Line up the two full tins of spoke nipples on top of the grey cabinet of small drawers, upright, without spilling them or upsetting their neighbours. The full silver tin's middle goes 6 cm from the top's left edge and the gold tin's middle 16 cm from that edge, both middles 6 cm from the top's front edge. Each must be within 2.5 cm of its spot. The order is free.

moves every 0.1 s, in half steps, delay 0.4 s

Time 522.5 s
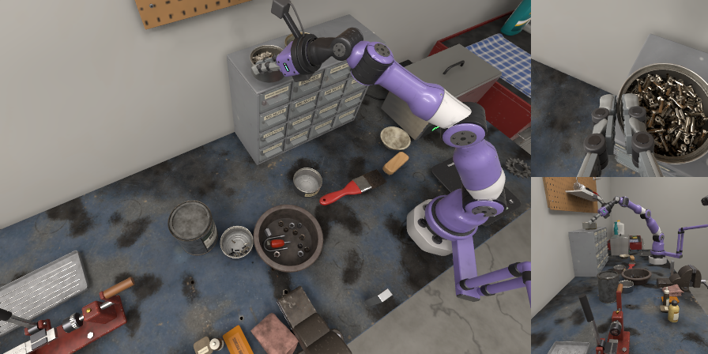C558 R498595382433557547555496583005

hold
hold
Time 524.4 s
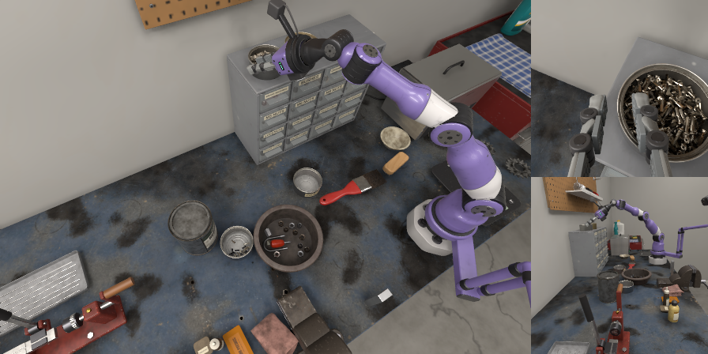C558 R497598386434557549556495583022

R540488471500498496500
R552488462499498493500
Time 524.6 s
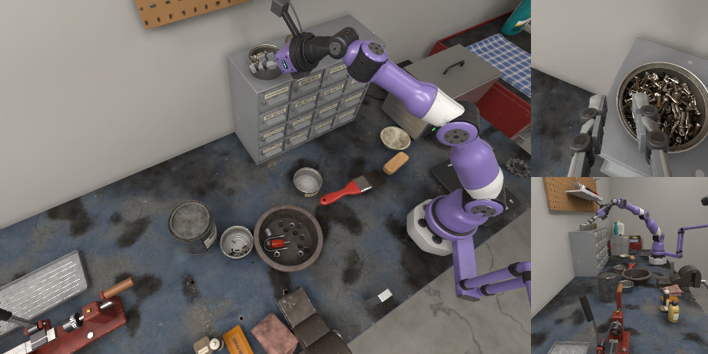C558 R499596385434557549556495583022

R555488459495498491500
R552488461491498490500
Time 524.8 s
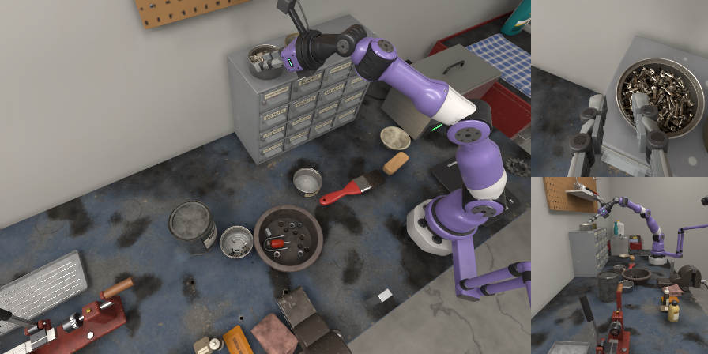C558 R502594383434557549556495583022

R543490468493498491500
R530494478494498493500
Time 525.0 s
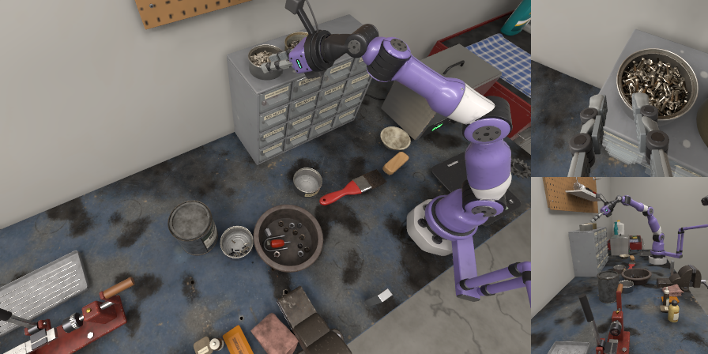C558 R506593380434557548555494583022

R515498489
R506500496
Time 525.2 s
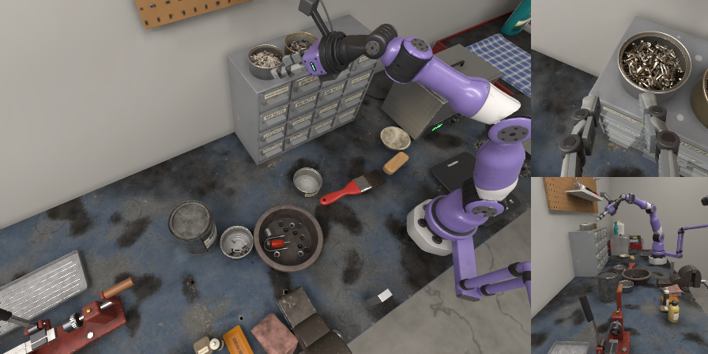C558 R512591375435560547554494584044

hold
hold
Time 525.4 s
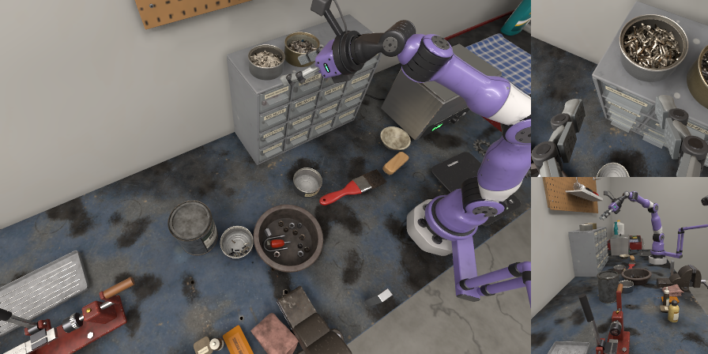C558 R517590372437563545554494584060

hold
hold
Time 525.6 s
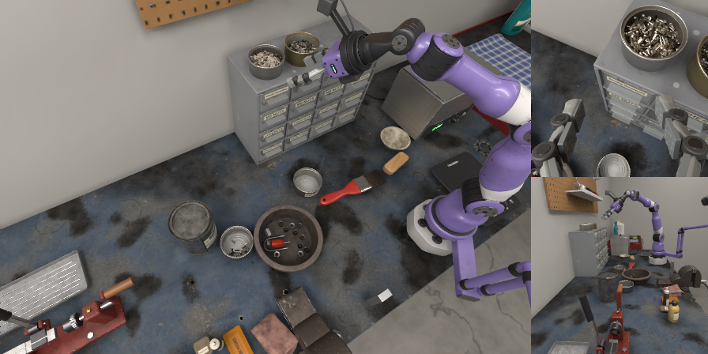C558 R519590370437565543553495585060

hold
hold
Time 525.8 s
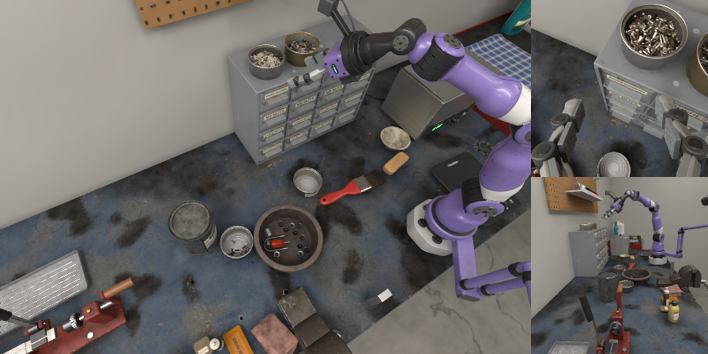C558 R520590370437565543553495585060

hold
hold
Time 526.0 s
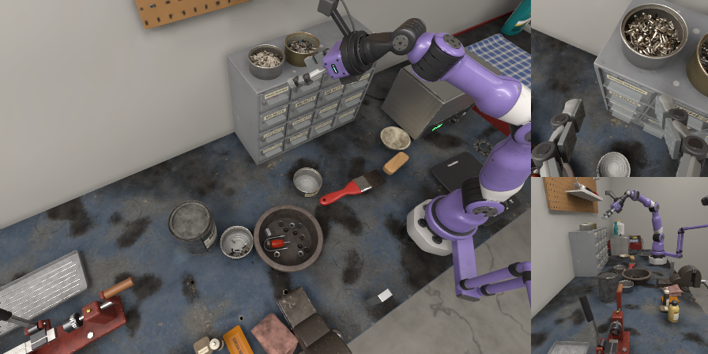C558 R520590370437565543553495585060

hold
hold
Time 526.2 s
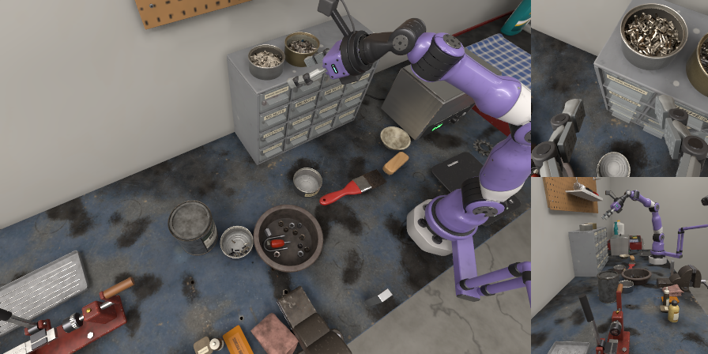C558 R520590370437565543553495585060

hold
hold
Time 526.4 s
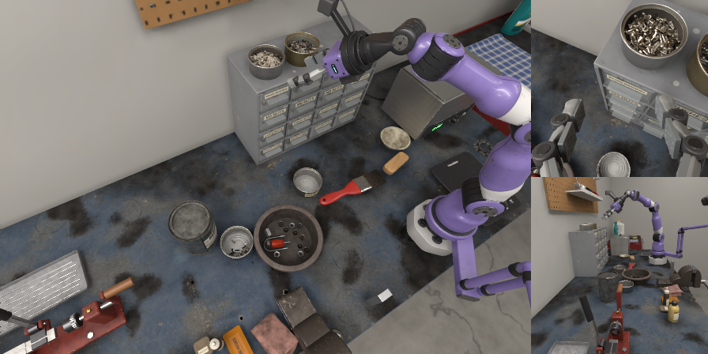C558 R520590370437565543553495585060

done
